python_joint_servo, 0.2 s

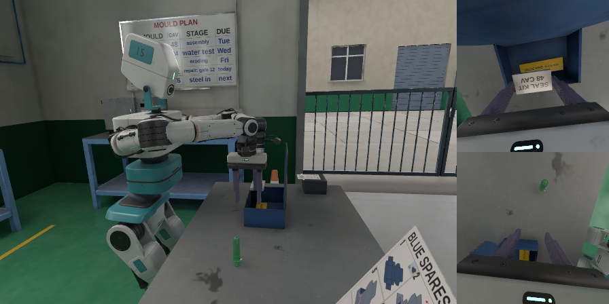R joints 108 44 -105 91 -77 87 -41, 505 -239 163, 1 1 -100, -100 6 -1, 65. L joints 96 6 -93 68 -83 90 -120, 518 3 134, -1 1 -100, -2 -100 -1, 99. Torso joints 319. Base. Camera 610 -1092 544, -19 95 -23, 98 19 -4
right.servo_j([1.881, 0.760, -1.831, 1.586, -1.347, 1.515, -0.717])
right.gripper.move(0.065)
left.servo_j([1.669, 0.110, -1.629, 1.183, -1.457, 1.575, -2.092])
left.gripper.move(0.099)
torso.move(0.319)
base.move(0.000, 0.000, 0.000)

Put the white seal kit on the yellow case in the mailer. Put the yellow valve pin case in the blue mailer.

right.servo_j([1.893, 0.879, -1.835, 1.596, -1.366, 1.552, -0.804])
left.servo_j([1.594, 0.088, -1.664, 1.149, -1.509, 1.493, -2.088])
left.gripper.move(0.093)
